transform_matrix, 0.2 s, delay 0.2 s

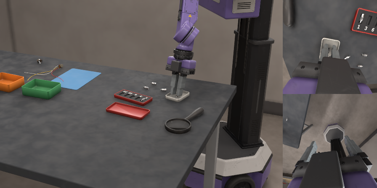R 422 40 309, 0 0 -100, 0 -100 0, 94. L 471 521 25, 19 16 -97, 64 -77 0, 14. Camera 943 1837 628, -23 -89 -40, -97 25 0
right matrix: 1.000 0.000 0.000 0.422 0.000 -1.000 0.000 0.040 0.000 0.000 -1.000 0.309; gripper: 0.094
left matrix: 0.743 0.640 0.195 0.471 0.619 -0.768 0.163 0.521 0.254 -0.001 -0.967 0.025; gripper: 0.014

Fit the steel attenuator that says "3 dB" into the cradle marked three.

left matrix: 0.744 0.639 0.196 0.522 0.618 -0.769 0.164 0.528 0.256 -0.001 -0.967 0.064
